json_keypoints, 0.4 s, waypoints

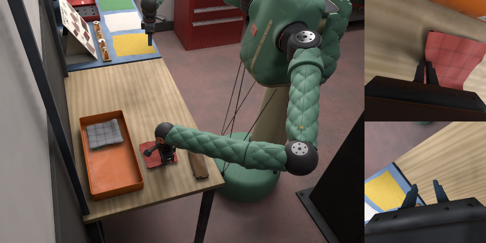R 619 -307 1063, 0 0 -100, 26 97 0, 40. L 724 358 868, 0 -8 -100, 5 -100 8, 7. Base. Camera 967 1176 2011, -25 -65 -72, -95 31 5
{"right": {"points": [618.5, -307.3, 1182.6, 611.1, -335.8, 1062.5, 626.4, -278.0, 1062.7]}, "left": {"points": [724.4, 367.0, 987.8, 725.1, 344.3, 869.2, 723.7, 371.0, 867.1]}, "base": [0.0, 0.0, 0.000]}

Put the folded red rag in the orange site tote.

{"right": {"points": [619.0, -307.4, 1182.2, 611.5, -335.9, 1062.1, 626.8, -278.1, 1062.3]}, "left": {"points": [725.0, 362.9, 985.3, 725.5, 340.7, 866.6, 724.1, 366.4, 864.6]}}
